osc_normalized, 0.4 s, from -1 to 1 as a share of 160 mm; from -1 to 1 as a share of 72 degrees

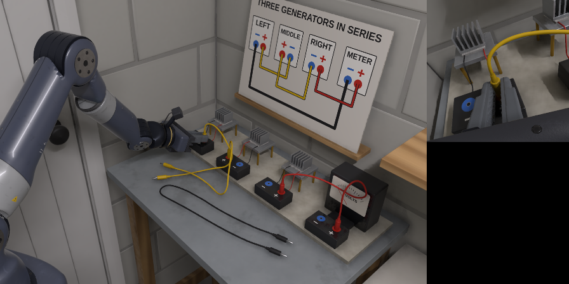R 707 -199 59, 75 -54 -39, -59 -81 0, 11. Camera -298 -570 760, 79 26 -56, 32 -95 0

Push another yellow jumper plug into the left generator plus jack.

[-0.005, -0.003, -0.009, 0.000, -0.003, 0.000, 0.63]
